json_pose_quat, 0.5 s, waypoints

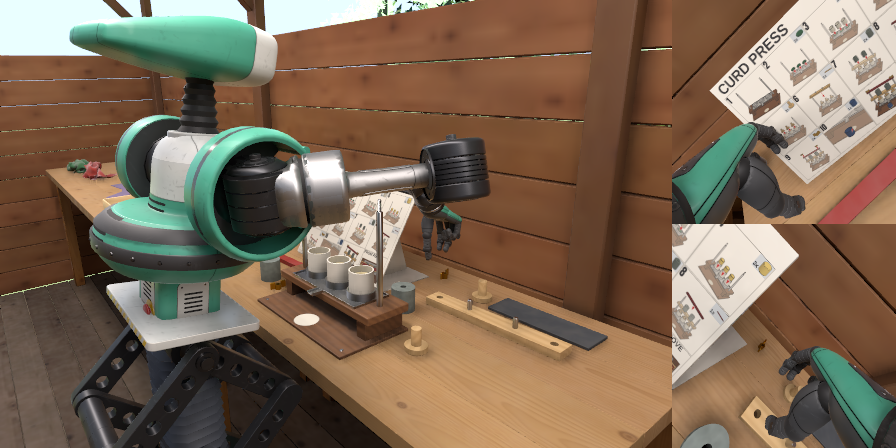R 602 -51 138, 0 0 -100, 97 25 0, 58, tips 14 10 124, 24 83 125, 6 83 125, -10 40 66, -21 39 60. L 513 462 153, 0 0 -100, -99 14 0, 69, tips 15 -5 125, 23 -89 125, 6 -89 126, -10 -40 66, -22 -39 59. Base. Camera -267 -839 553, 56 78 -28, 81 -59 -3
{"right": {"position": [0.602, -0.051, 0.138], "rotation": [0.000, 0.611, 0.792, -0.001], "gripper": 0.058, "thumb": [0.014, 0.010, 0.124], "index": [0.024, 0.083, 0.125], "middle": [0.006, 0.083, 0.125], "ring": [-0.010, 0.040, 0.066], "little": [-0.021, 0.039, 0.060]}, "left": {"position": [0.513, 0.462, 0.153], "rotation": [0.002, -0.654, 0.756, -0.001], "gripper": 0.069, "thumb": [0.015, -0.005, 0.125], "index": [0.023, -0.089, 0.125], "middle": [0.006, -0.089, 0.126], "ring": [-0.010, -0.040, 0.066], "little": [-0.022, -0.039, 0.059]}, "base": [0.000, 0.000, 0.000]}

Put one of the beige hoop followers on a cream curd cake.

{"right": {"position": [0.682, -0.131, 0.119], "rotation": [-0.001, 0.627, 0.779, 0.001], "thumb": [0.015, 0.009, 0.124], "middle": [0.006, 0.084, 0.125]}, "left": {"position": [0.512, 0.462, 0.153], "ring": [-0.010, -0.040, 0.065], "little": [-0.021, -0.039, 0.059]}}
